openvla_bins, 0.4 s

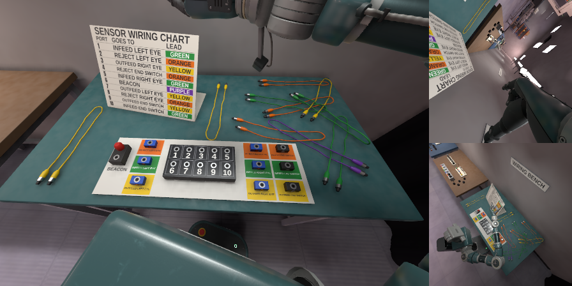R -47 -316 289, -36 -82 44, -93 33 -14, 72, tips 15 -12 123, 16 106 124, 6 44 75, -10 40 66, -21 39 60. Base. Head 19 56. Camera 468, 0 -55 -83

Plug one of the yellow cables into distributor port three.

151 132 177 53 150 178 191 128 128 128 128 128 128 128 128 128 128 128 128 128 128 128 128 128 128 128 128
